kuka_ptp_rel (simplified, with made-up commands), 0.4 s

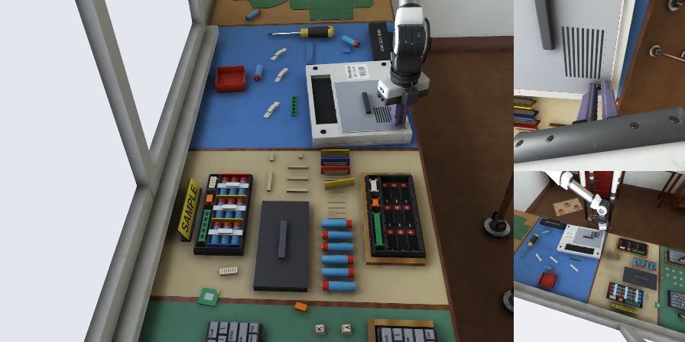R joints 33 105 -112 123 -89 63 -24, 605 158 815, 1 0 -100, -93 -37 -1, 8. Torso joints 638. Base. Camera 813 1228 1679, 11 -71 -69, -99 -7 -8

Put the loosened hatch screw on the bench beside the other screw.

PTP_REL {A1 0.10, A2 -0.20, A3 0.16, A4 0.15, A5 -0.45, A6 0.20, A7 -51.48}
GRIP(0.0)
